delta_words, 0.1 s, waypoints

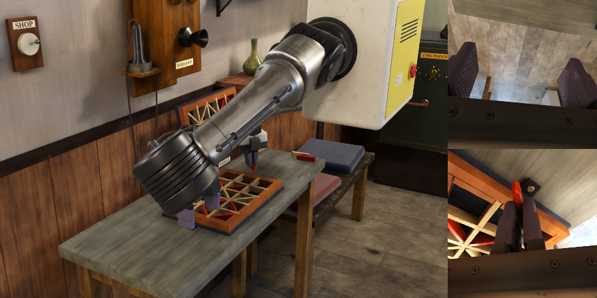R 86 600 1485, 4 100 2, 95 -4 30, 7. L -58 529 999, 1 100 1, 52 -1 85, 94. Camera 668, 0 35 94, 100 1 0

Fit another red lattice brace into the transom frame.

R left 11 up 1 near 28 tipnear 1 cw 2 tipleft 1 close 7 L right 0 tipleft 1
